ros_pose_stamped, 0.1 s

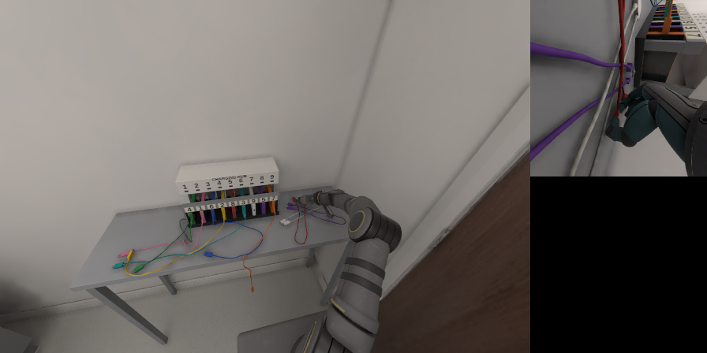R 634 -192 863, 68 -20 -71, 28 96 0, 3, tips 15 27 89, 15 49 91, 5 37 60. Base. Camera 26 140 1503, 79 -17 -59, -21 -98 0
pose: {position: {x: 0.6344, y: -0.1923, z: 0.8625}, orientation: {x: 0.132, y: 0.914, z: -0.054, w: 0.379}}
gripper: {position: 0.0034}
thumb: {thumb_x: 0.0149, thumb_y: 0.0266, thumb_z: 0.0894}
index: {index_x: 0.0154, index_y: 0.0486, index_z: 0.0909}
middle: {middle_x: 0.0054, middle_y: 0.0365, middle_z: 0.0595}
base: {forward: 0.0000, left: 0.0000, turn_left: 0.000}

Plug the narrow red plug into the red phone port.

pose: {position: {x: 0.6344, y: -0.1923, z: 0.8732}, orientation: {x: 0.132, y: 0.914, z: -0.054, w: 0.379}}
gripper: {position: 0.0000}
thumb: {thumb_x: 0.0148, thumb_y: 0.0304, thumb_z: 0.0888}
index: {index_x: 0.0164, index_y: 0.0446, index_z: 0.0897}
middle: {middle_x: 0.0054, middle_y: 0.0366, middle_z: 0.0571}
base: {forward: 0.0000, left: -0.0001, turn_left: 0.000}
